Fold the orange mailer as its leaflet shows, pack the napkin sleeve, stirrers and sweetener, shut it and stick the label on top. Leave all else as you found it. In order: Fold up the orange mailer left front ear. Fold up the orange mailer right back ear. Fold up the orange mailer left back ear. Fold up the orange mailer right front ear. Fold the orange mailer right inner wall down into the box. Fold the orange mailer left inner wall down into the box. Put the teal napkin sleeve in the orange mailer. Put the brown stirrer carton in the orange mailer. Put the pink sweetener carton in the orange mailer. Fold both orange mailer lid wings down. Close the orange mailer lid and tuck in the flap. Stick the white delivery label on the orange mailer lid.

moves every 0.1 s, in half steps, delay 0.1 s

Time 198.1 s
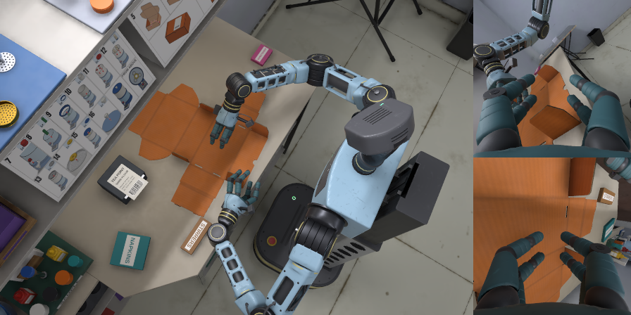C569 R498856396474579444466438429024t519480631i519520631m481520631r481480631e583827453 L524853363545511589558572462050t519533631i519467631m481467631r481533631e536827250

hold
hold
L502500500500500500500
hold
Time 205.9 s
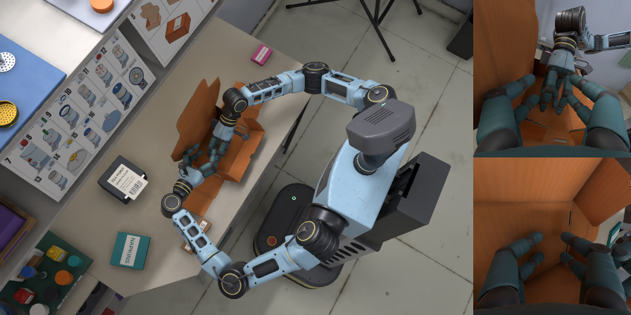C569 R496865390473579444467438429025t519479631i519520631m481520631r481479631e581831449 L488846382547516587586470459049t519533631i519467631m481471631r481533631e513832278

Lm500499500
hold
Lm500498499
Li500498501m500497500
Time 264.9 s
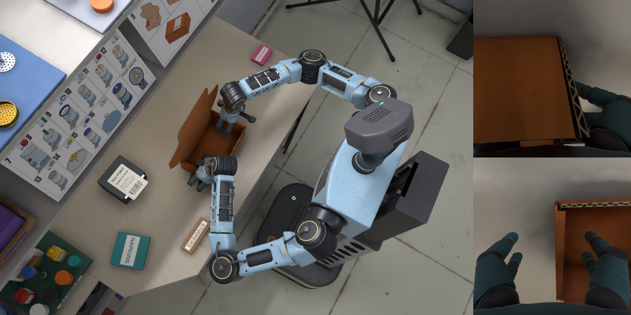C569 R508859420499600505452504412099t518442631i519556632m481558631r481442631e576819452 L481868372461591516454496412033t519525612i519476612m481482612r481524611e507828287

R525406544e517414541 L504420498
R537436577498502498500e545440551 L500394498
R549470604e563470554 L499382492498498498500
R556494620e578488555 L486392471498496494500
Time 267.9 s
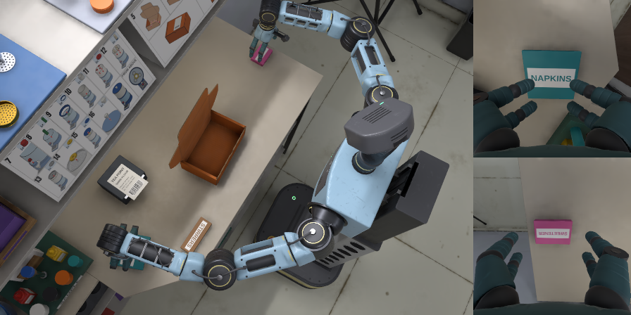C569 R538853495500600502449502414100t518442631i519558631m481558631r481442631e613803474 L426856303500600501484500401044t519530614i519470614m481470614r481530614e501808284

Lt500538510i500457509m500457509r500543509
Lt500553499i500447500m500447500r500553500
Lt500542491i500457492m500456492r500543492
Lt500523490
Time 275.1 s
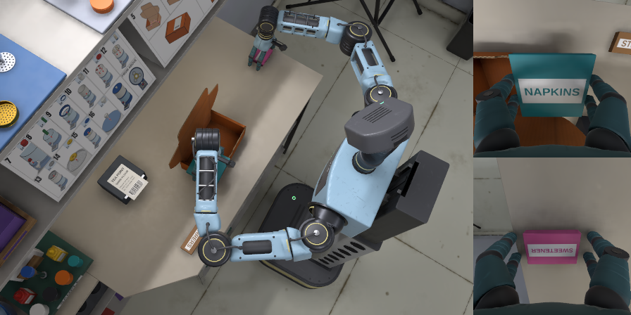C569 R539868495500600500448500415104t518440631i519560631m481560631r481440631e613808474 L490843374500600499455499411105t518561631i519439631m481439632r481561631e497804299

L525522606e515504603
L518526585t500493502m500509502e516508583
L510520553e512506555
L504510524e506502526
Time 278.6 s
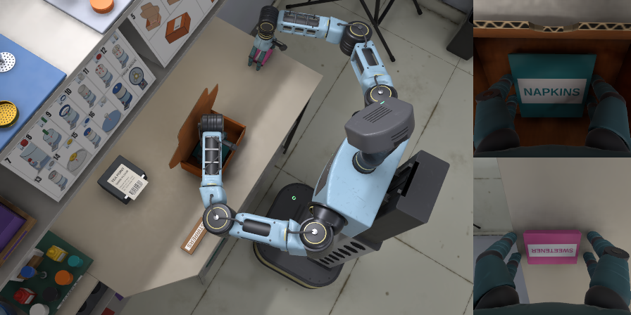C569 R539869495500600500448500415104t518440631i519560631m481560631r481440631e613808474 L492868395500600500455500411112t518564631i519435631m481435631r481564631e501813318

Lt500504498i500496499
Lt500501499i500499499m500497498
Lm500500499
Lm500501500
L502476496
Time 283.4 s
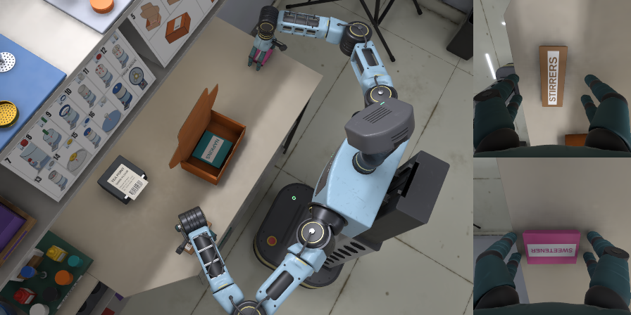C569 R539868495500600500448500415104t518440631i519560631m481560631r481440631e612808474 L480862317500600500415500553092t518554631i519445631m481444631r481555632e520800252

L502532498t500495500i500506500m500505500r500495500
Lt500496500i500505500m500505500r500495500
Lt500497500i500505500m500505500r500495500
Lt500493500i500510500m500511500r500489500
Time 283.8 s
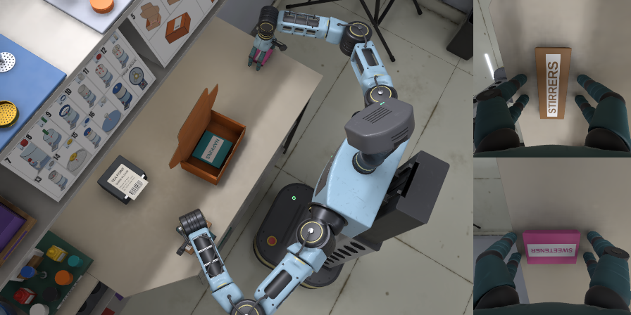C569 R539868495500600500448500415104t518440631i519560631m481560631r481440631e612808474 L480868317500600500415500553073t518544631i519455631m481454631r481546631e520801252

Lt500498500i500503500m500503500r500497500
Lt500501500i500498500m500499500r500501500
L502500500t500494500i500506500m500506500r500494500
Lt500488500i500512500m500512500r500488500
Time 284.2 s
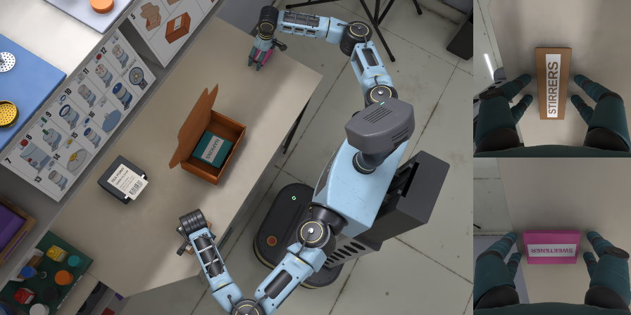C569 R539868495500600500448500415104t518440631i519560631m481560631r481440631e612808474 L480868317500600500415500553064t518541631i519460631m481460631r481540631e520801252

Lr500488500
Lt500499500i500502500m500502500r500498500
Lt500495499i500508499m500508499r500492499
Lt500492499i500511498m500511498r500489498
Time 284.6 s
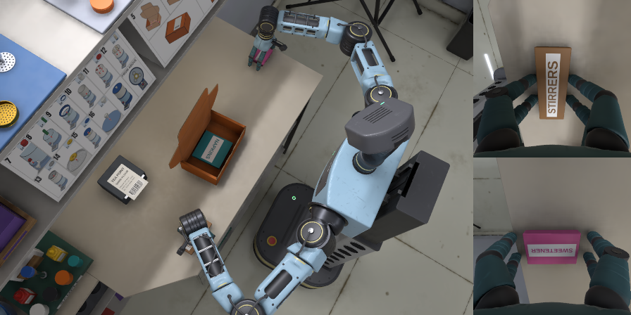C569 R539868495500600500448500415104t518440631i519560631m481560631r481440631e612808474 L480868317500600500415500553045t518531631i519470631m481469631r481530631e520801252

Lt500492499m500511498
Li500510498m500510498r500490498
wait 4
L502496498
L502476500
L504452506
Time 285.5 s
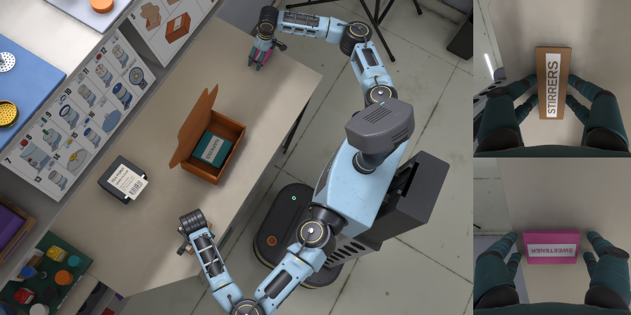C569 R539868495500600500448500415104t518440631i519560631m481560631r481440631e612808474 L480868317500600500415500553040t518529631i519472631m481472631r481528631e520801252

L510428529
L518416555500498500500e470494528
L526418586500496500500
L531424608
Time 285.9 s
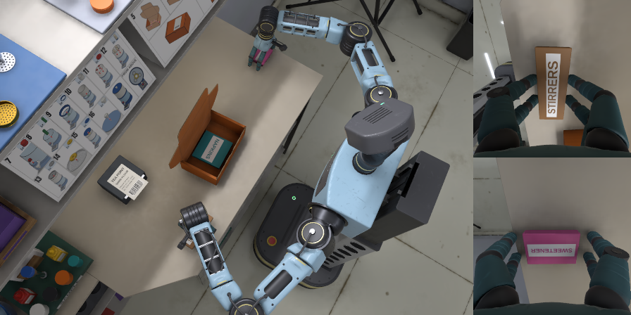C569 R539868495500600500448500415104t518440631i519560631m481560631r481440631e612808474 L482858322500600500415500553040t518529631i519472631m481472631r481528631e518800253

L532432620498494500500
L531436628500494500500
L537446631500494500500
L545458631500494500500
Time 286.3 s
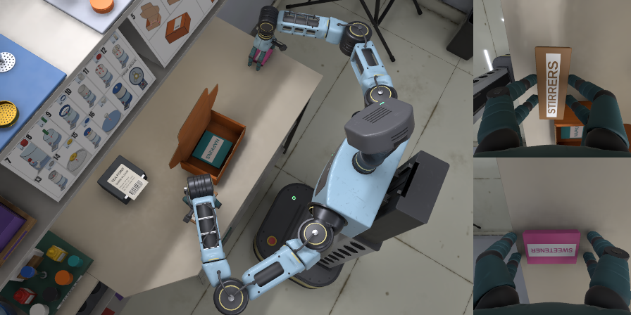C569 R539868495500600500448500415104t518440631i519560631m481560631r481440631e612808474 L486847341500600499413500550040t518529631i519472631m481472631r481528631e508801266

L553476632502494500500
L555488632502494500500e465502628
L547498635502494500500
L533500639
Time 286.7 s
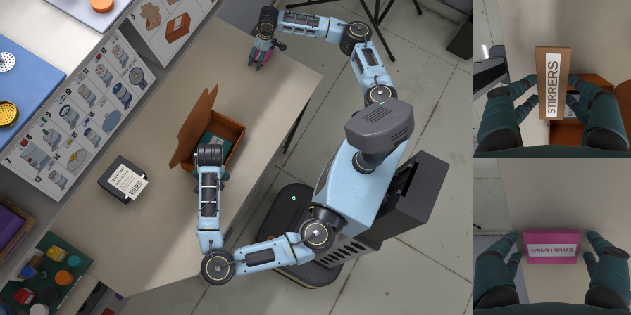C569 R539868495500600500448500415104t518440631i519560631m481560631r481440631e613808474 L493843362500600499412500547040t518529631i519472631m481472631r481528631e500803285

L515502635502496500500
L501502628
L492512616
L487522599
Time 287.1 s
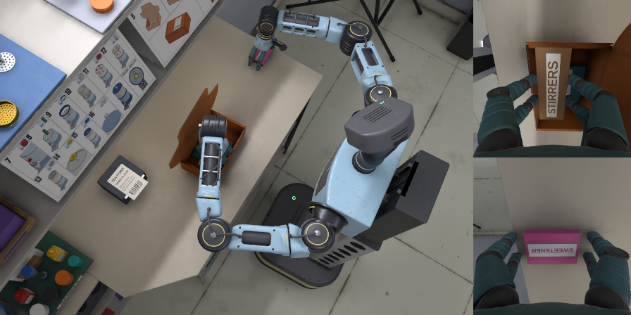C569 R539869495500600500448500415104t518440631i519560631m481560631r481440631e613808474 L494843384501600499411501545040t518529631i519472631m481472631r481528631e497802306

L487522567
hold
hold
hold
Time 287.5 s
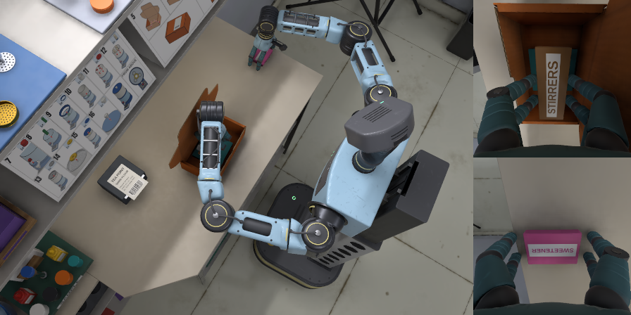C569 R539869495500600500448500415104t518440631i519560631m481560631r481440631e613808474 L492846395500600499411501545040t518529631i519472631m481472631r481528631e499803319

hold
hold
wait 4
L500500496
hold
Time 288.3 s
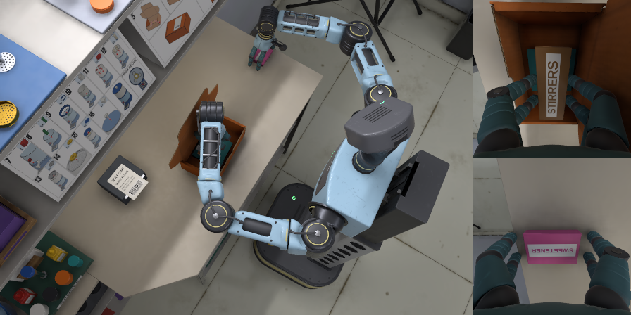C569 R539868495500600500448500415104t518440631i519560631m481560631r481440631e613808474 L492847395500600500411500545040t518529631i519472631m481472631r481528631e499803319

hold
L504516494
L511536493
L511556493
L506566494
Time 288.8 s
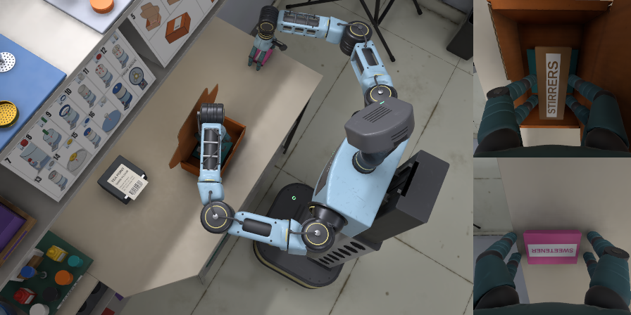C569 R539868495500600500448500415104t518440631i519560631m481560631r481440631e613808474 L493850394500600500411500545040t518529631i519472631m481472631r481528631e499804319

L502568496
L502564498
L502552498
L502540496e502510502
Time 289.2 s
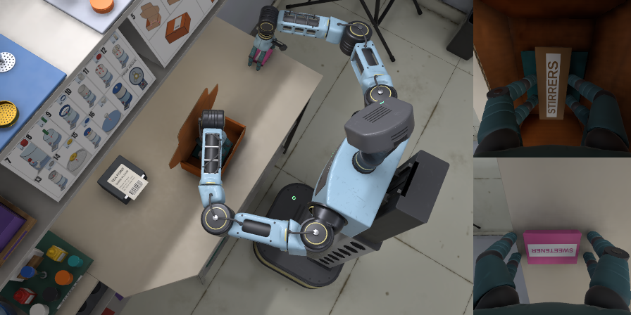C569 R539868495500600500448500415104t518440631i519560631m481560631r481440631e613808474 L493860394500600500411500545040t518529631i519472631m481472631r481528631e500809318

L502524496
L500512496
hold
hold
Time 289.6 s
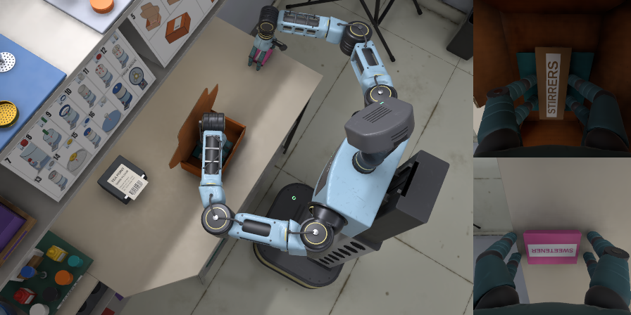C569 R539868495500600500448500415104t518440631i519560631m481560631r481440631e613808474 L493864394500600500411500545040t518529631i519472631m481472631r481528631e500810318

hold
L500500498
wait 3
Rt500511500i500491500m500490500r500510500 Lt500497499i500506499m500505499r500494499
Rt500513500i500488500m500488500r500513500 Lt500499500i500501500m500501500r500499500
Rt500513500i500488500m500488500r500512500 L500502498t500502500i500498500m500498500r500502500
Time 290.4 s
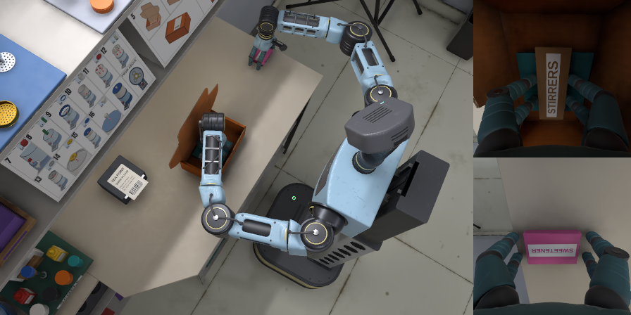C569 R539868495500600500448500415094t518446631i519556631m481555631r481445631e613808474 L493864394500600500411500545040t518529631i519472631m481471631r481528631e500810318

Rt500506500i500490500m500495500r500505500 Lt500504500i500496500m500496500r500504500
Rt500504500i500496500m500495500r500505500 Lt500507500i500492500m500493500r500508500
Ri500499500m500498500r500503500 Lt500508500i500492500m500492500r500508500
Rt500506500i500494500m500493500r500508500 Lt500507500i500492500m500493500r500508500
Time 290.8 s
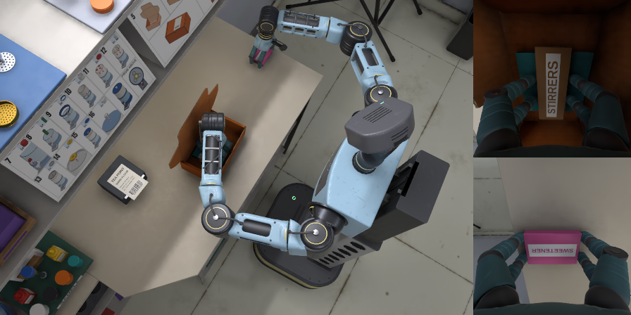C569 R539868495500600500448500415077t518454631i519547631m481547631r481453631e613808474 L493864394500600500411500545050t518534631i519467631m481467631r481533631e500810318

Rt500508500i500489500m500489500r500511500 Li500493500m500494500r500506500
Lr500505500
Rr500509501
L502486496t500498500i500503500m500502500r500498500
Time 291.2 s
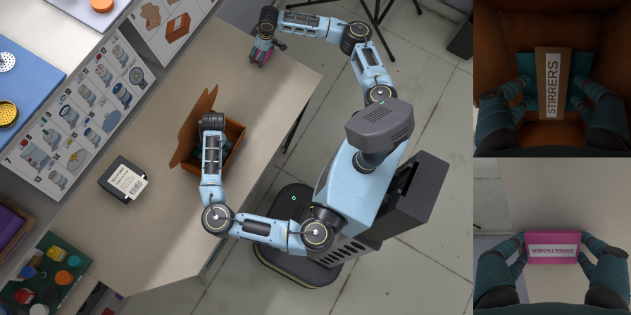C569 R539868495500600500447500415075t518455631i519547631m481546631r481455631e613808474 L493864394500600500411500545062t518539631i519461631m481461631r481539631e500810318

L502452496t500494500i500510500m500510500r500490500
L502416496t500492499i500513499m500512499r500487499
L509392491t500500501i500500501m500499500r500500501
L517390479502500500500t500503501m500495501
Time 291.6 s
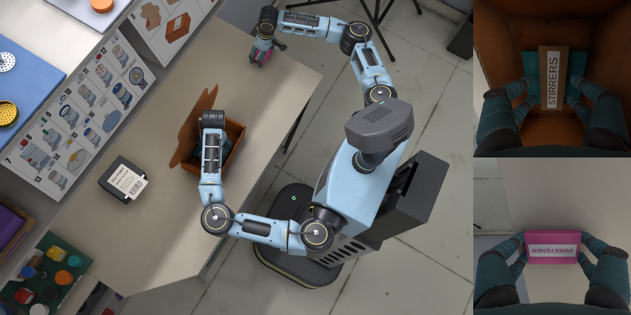C569 R539868495500600500447500415075t518455631i519547631m481546631r481455631e613808474 L493857394500600500411500545047t518533630i519469630m481469630r481531630e499808318

L535402460504500500500i500494501m500494501r500506501
R500490496 L550418439506500500500t500501500i500497500r500503500
R499468492 L565434420510500501500
R491444477 L567442404512502501500e490488407
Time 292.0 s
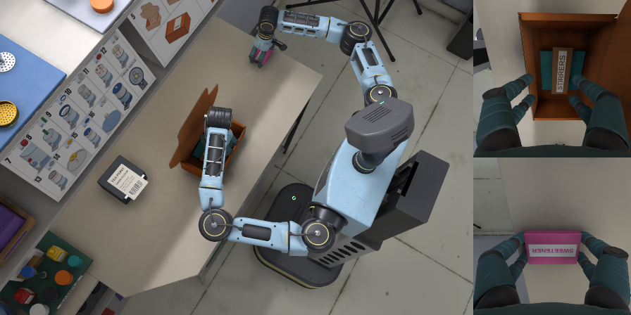C569 R539868495500600500448500415075t518455631i519547631m481546631r481455631e613808474 L499842389499600503411498545056t518537631i519464631m481464631r481536631e498803313

R477432448500498500500 L547444395516502501500e495486389
R461434417 L511444402516502501500
R449446390500496500500 L457444429518502499500
R440458376 L415446458518502499500
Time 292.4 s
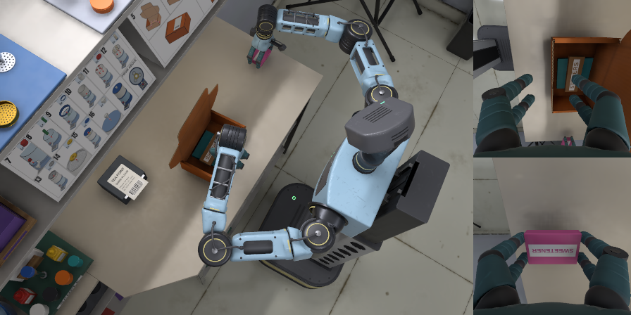C569 R535858487500600500448500415075t518455631i519547631m481546631r481455631e612806474 L505833374497599512411492545057t518537631i519463631m481463631r481537631e497800297

R437464369500496500500 L387442476518502501500
R435466367 L383438478518502501500
R437462365500496500500e423496479 L390428465520502503500
R439458364498496500500e420490475 L395430455524502504500
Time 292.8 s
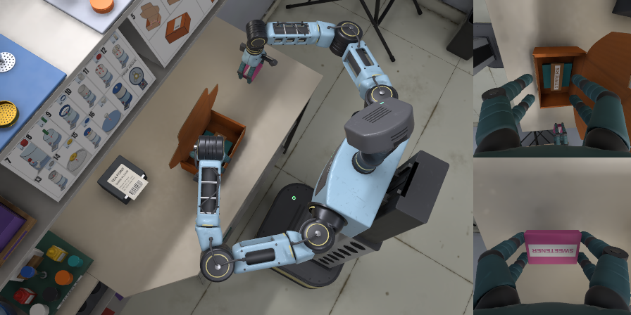C569 R526853467500600500450500414075t518455631i519547631m481546631r481455631e603807472 L489823370498598521412488545057t518537631i519463631m481463631r481537631e499798288

R439458364498494500500 L393444455524502506500
R437460363 L390468465520500505500
R437464365500496500500 L393498479514500503500
R437470365500496502500 L410518492
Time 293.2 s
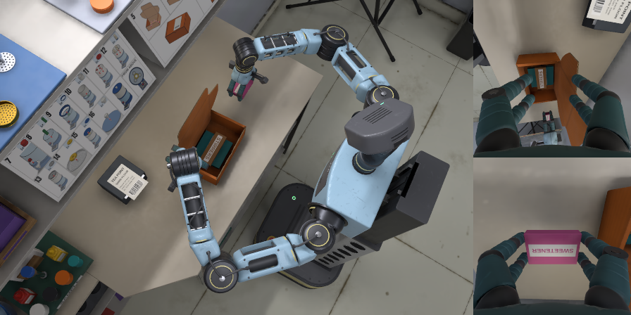C569 R516846445500600500452500412075t518455631i519547631m481546631r481455631e591805467 L472815363496594533412481545057t518537631i519463631m481463631r481537631e500797282

R437476363500496502500 L442520498
R437482363498496502500
R437486361498496500500
R439490366500496500500
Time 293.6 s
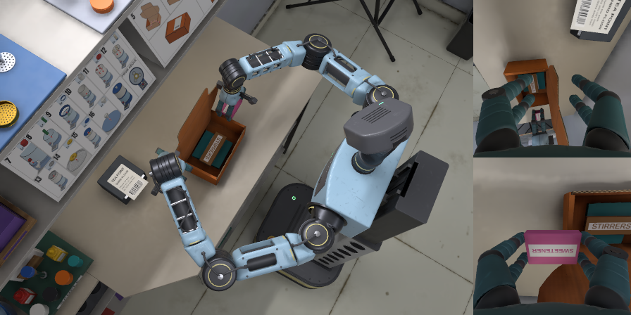C569 R506843424500600500454500411075t518455631i519547631m481546631r481455631e576804457 L462818362496594535413480544057t518537631i519463631m481463631r481537631e500798283

R442494372500496502500e422482409
R446504382
R451518394
R462526413
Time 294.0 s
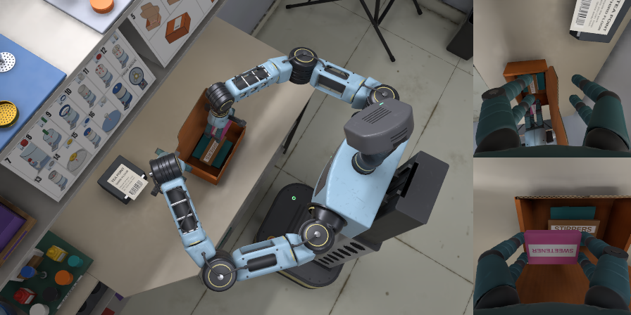C569 R497843403501600500455501411075t518455631i519547631m481546631r481455631e564802443 L462818362496594535413480544057t518537631i519463631m481463631r481537631e500798283

R476524444
hold
hold
hold
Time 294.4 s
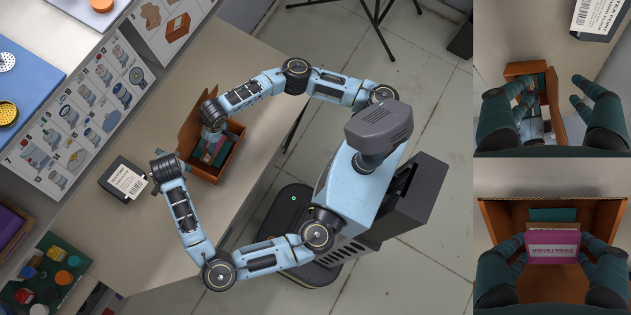C569 R493846394500600500455500411075t518455631i519547631m481546631r481455631e559802433 L462818362496594535413480544057t518537631i519463631m481463631r481537631e500798283

hold
R504498500
hold
hold
L506498502
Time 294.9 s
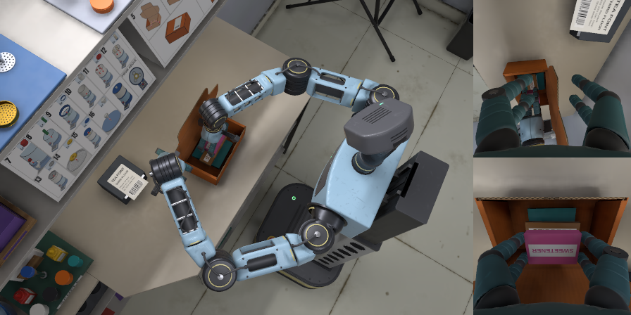C569 R493846394500600500455500411075t518455631i519547631m481546631r481455631e559802433 L462818362496594535413480544057t518537631i519463631m481463631r481537631e500798283

L506498504
hold
hold
hold
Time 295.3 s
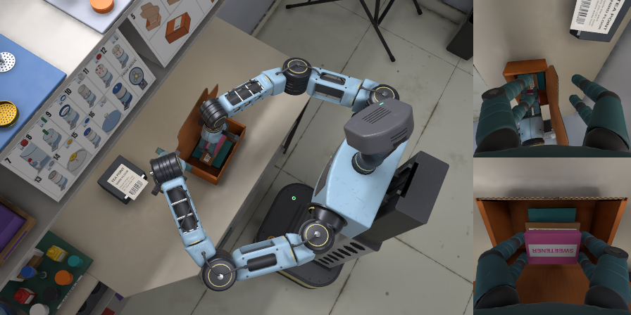C569 R493846394500600500455500411075t518455631i519547631m481546631r481455631e559802433 L462818363496594535413480544057t518537631i519463631m481463631r481537631e500798283

R504524502 L504498500
R504548502500502500500
R504568502
R504570502
R504558500
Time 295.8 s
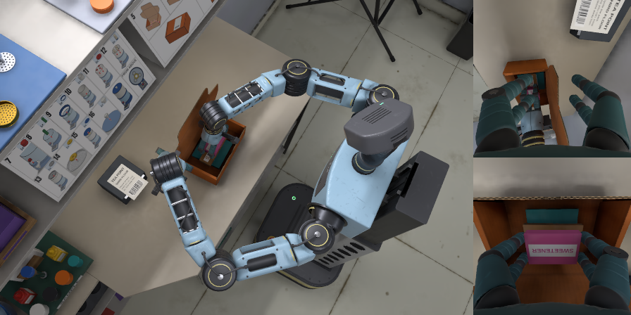C569 R493852394500600500455500411075t518455631i519547631m481546631r481455631e559805433 L462818363496594535413480544057t518537631i519463631m481463631r481537631e500798283

R504544500
R504526500
hold
hold
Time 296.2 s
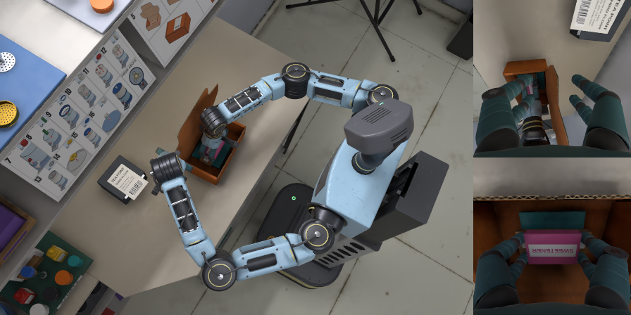C569 R493860394500600500455500411075t518455631i519547631m481546631r481455631e560809433 L462818363496594535413480544057t518537631i519463631m481463631r481537631e500798283

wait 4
R504498502
hold
hold
hold
Rt500505501i500492501m500492501r500506500
Rt500502500i500497500m500497500r500502500
Rt500499500i500501500m500501500r500499500
Rt500497500i500503500m500503500r500497500
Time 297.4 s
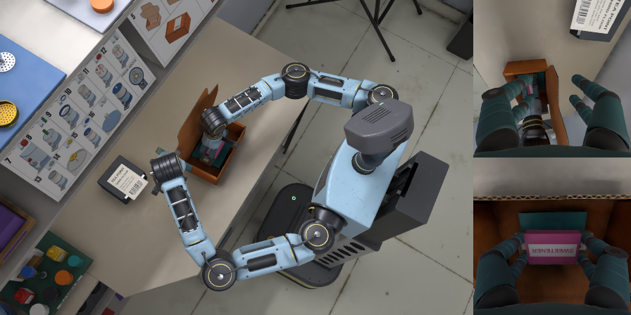C569 R494861394500600500455500411077t518454631i519547631m481547631r481454631e560809433 L462818363496594535413480544057t518537631i519463631m481463631r481537631e500798283

Rt500495500i500505500m500505500r500495500
Rt500490500i500508500m500508500r500491500
Rt500493500i500505500m500505500r500494500
Rt500497500
hold
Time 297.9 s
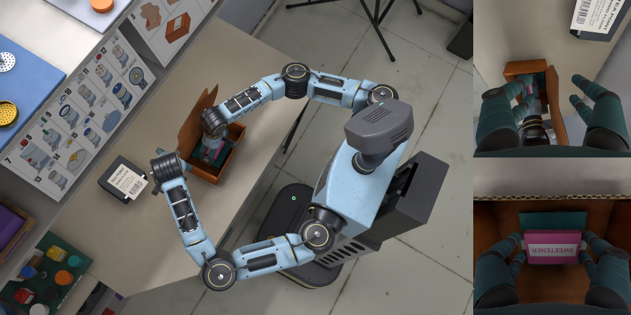C569 R494860394500600500455500411092t518446631i519554631m481554631r481447631e560809433 L462818363496594535413480544057t518537631i519463631m481463631r481537631e500798283

R502498500
R502490500
R502458502
R504420502500498500500
R508396507500490502500e497446512
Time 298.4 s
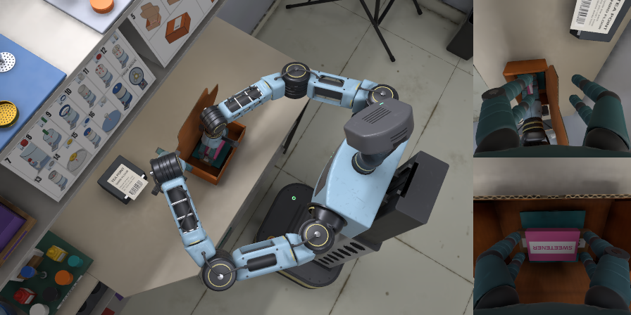C569 R493857395500600500455500411092t518446631i519554631m481554631r481446631e560809433 L462818363496594535413480544057t518537631i519463631m481463631r481537631e500798283

R515388515502478506500e504446524
R524400530503460510500
R535414542505442514500
R545428551505432516500
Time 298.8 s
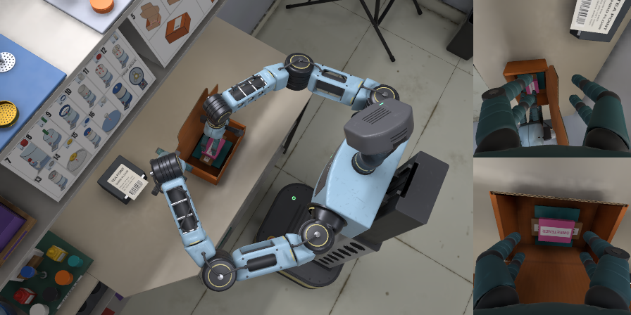C569 R495841397496600500467499406092t518446631i519554631m481554631r481446631e560801437 L462818363496594535413480544057t518537631i519463631m481463631r481537631e500798283

R548434557507426517500
R550438557507424517500
R550438557507424517500
R546438555507424517500
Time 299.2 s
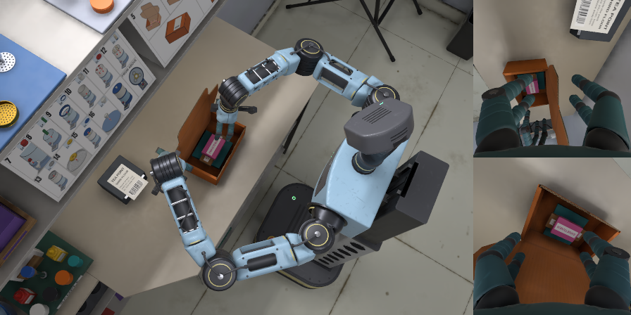C569 R502831406486599500506501400092t518446631i519554631m481554631r481446631e567798448 L462818363496594535413480544057t518537631i519463631m481463631r481537631e500798283

R540438557507424518500
R532438558507424518500
R522442562507424518500
R512448565507424517500
